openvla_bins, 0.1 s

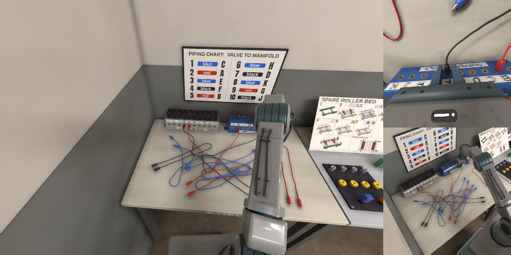R 414 18 967, 1 62 78, -100 -6 6, 22. Base. Camera 707, 0 -75 -66

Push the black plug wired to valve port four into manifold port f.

126 127 126 128 128 128 63 128 128 128
